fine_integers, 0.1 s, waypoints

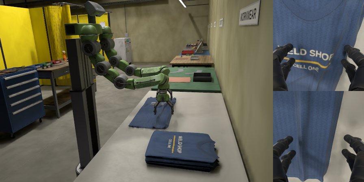R 607 -218 857, 3 0 -100, 100 0 3, 111, tips 18 -63 147, 18 64 146, -18 63 147, -18 -63 147. L 601 120 855, -2 0 -100, 100 0 -2, 111, tips 18 63 147, 18 -63 147, -18 -63 147, -18 63 147. Base. Camera 658 -1665 1448, -16 95 -28, 99 16 -5
60666,-21761,85734,22134,22028,376,11094,1825,-6342,14689,1842,6352,14650,-1842,6333,14658,-1842,-6314,14668,60054,12047,85492,-22199,-22098,222,11059,1844,6333,14663,1842,-6326,14652,-1842,-6337,14702,-1842,6294,14685,0,0,0

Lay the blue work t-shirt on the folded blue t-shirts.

60654,-21880,85701,22190,22093,159,11042,1827,-6367,14690,1842,6342,14631,-1842,6348,14617,-1842,-6346,14662,60044,11924,85511,-22190,-22057,194,11100,1844,6342,14661,1842,-6365,14643,-1842,-6376,14693,-1842,6331,14677,-2320,-8981,2179
